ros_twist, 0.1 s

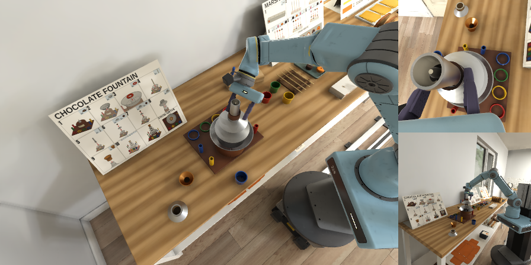R 575 -208 1011, 46 59 -67, 79 -61 1, 51. Camera 659 190 1555, 4 -50 -87, -100 4 -7

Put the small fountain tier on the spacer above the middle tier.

twist: {linear: {x: -0.001, y: -0.011, z: 0.017}, angular: {x: 0.00, y: 0.00, z: 0.00}}
gripper: {position: 0.051}
